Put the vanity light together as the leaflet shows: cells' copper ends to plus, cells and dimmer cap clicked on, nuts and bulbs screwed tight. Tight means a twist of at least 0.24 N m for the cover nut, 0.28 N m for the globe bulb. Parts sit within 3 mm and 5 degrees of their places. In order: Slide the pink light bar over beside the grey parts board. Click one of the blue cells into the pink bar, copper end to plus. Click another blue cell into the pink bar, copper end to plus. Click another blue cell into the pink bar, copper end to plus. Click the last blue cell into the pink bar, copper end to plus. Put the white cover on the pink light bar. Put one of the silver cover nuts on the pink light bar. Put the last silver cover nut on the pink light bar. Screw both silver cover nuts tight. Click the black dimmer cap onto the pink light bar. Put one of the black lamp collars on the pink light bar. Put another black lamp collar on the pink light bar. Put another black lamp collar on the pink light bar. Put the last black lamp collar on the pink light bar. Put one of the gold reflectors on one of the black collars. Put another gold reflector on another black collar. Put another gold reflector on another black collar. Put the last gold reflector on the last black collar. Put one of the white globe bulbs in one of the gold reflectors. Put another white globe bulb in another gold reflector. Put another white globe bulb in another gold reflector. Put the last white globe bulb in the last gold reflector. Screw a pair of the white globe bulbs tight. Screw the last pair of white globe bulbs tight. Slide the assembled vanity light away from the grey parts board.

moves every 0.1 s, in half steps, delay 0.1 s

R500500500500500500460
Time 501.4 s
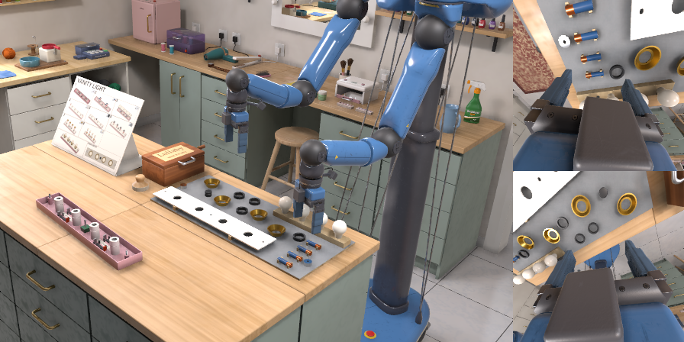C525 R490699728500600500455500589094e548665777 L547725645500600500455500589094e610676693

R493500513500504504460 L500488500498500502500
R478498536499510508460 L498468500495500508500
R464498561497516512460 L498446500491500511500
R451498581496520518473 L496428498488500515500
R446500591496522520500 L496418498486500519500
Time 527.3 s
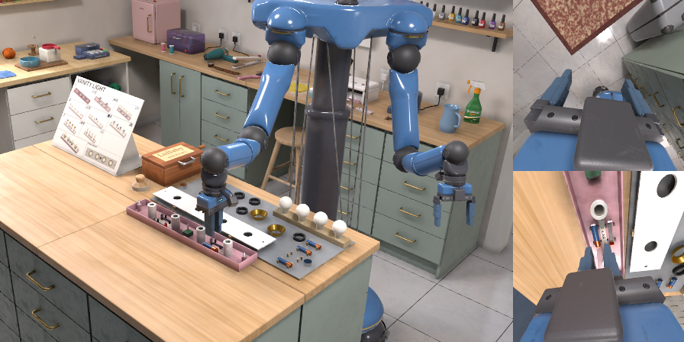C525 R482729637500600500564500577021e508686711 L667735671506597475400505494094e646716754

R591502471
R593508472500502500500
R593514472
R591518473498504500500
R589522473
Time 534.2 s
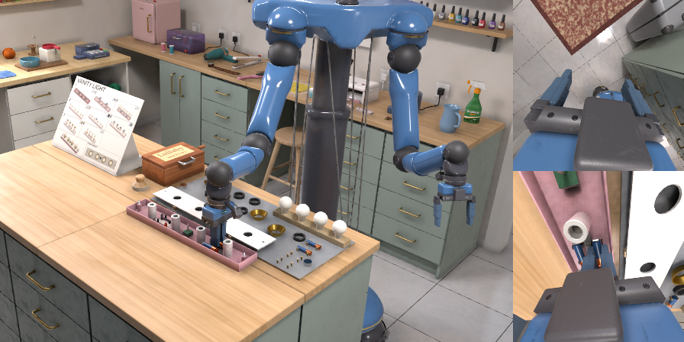C525 R481744645500600500563500578013e508696720 L667735671506597475400505494094e646716754

hold
hold
R500498500500500500510
R500498500500500500508
hold
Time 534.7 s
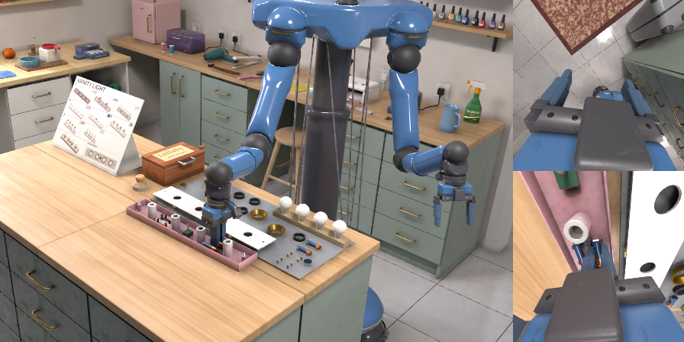C525 R481744645500600500563500578021e508696720 L667735670506597475400505494094e646716754

hold
R502496500
R500476500
R502454500
R516448500
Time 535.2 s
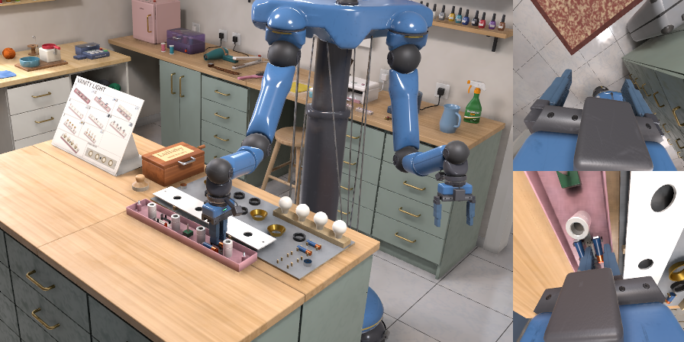C525 R481739645500600500563500578021e508695719 L667735670506597475400505494094e646716754

R534452498500502500507
R563466494498502500500
R587480491496502502500
R600494490496502502500
R602500490498502500500
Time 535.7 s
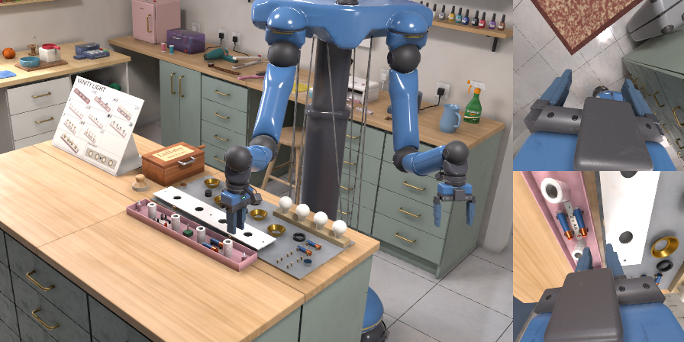C525 R499731643499600497564503576028e517697719 L667735670506597475400505494094e646716754

R601508492500502498500
R600510490502502498500
R600512490504504498500
R598514490504504498500
R598516490
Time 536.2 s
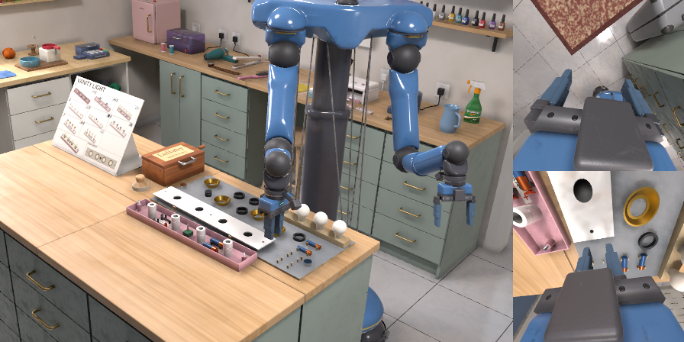C525 R527734640500600499567501575028e529698717 L667735670506597475400505494094e646716754

R593518492
R573516494500502500500
R551514497
R528510497
R514506497
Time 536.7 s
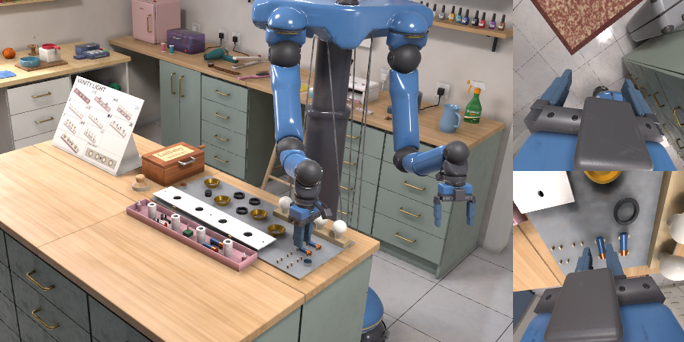C525 R545738639500600500567500574028e537696717 L667735670506597475400505494094e646716754

R506502499
R504502500
hold
hold
hold
hold
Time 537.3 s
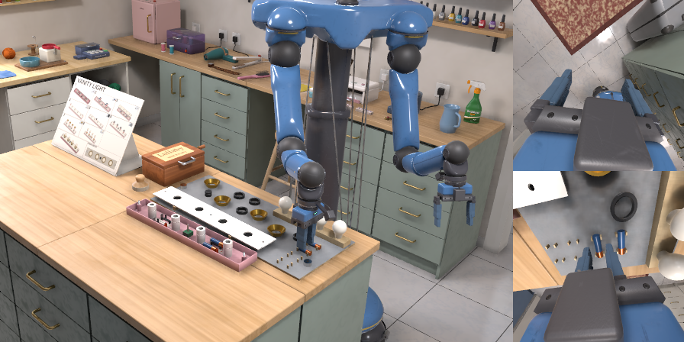C525 R546739638500600500567500574028e538696716 L667735670506597475400505494094e646716754

hold
R500512500
R500524500
R500524502
R500516500500500500472
R500510500
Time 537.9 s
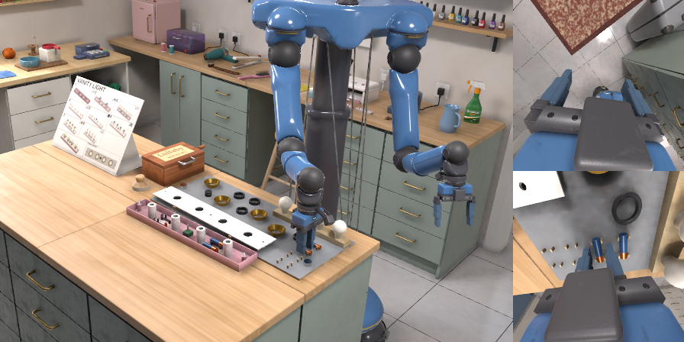C525 R546744638500600500567500574028e537697717 L667735670506597475400505494094e646716754

hold
hold
R500498502
hold
R500496500
R498482502
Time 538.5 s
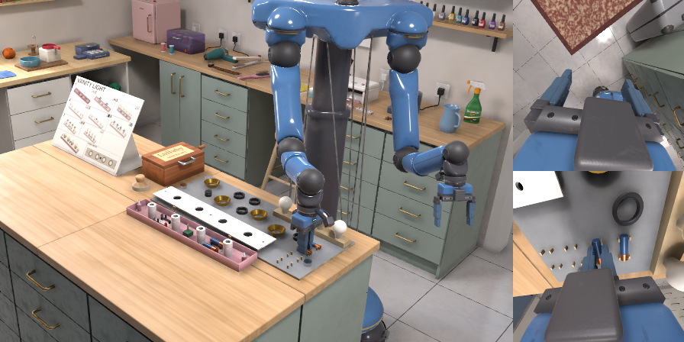C525 R546744639500600500567500574013e537697717 L667735670506597475400505494094e646716754

R492468503
R471466509
R446466516
R419470524492500499500
R398472530486498501500
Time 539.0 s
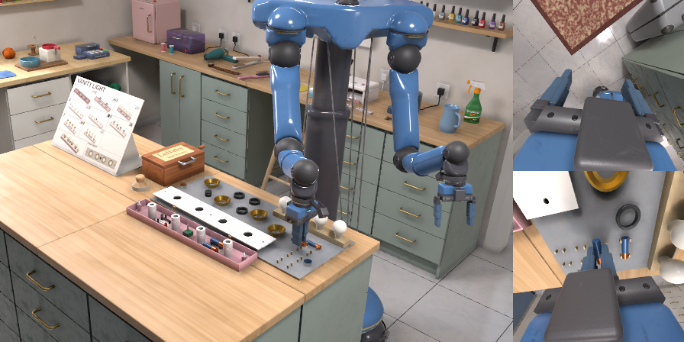C525 R538736641500600499567501574013e532700720 L667735670506597475400504494094e646716754

R388476535484498502500
R382478536483498504500
R379480538485500507500
R382482536489500507500
R382486536493498507500
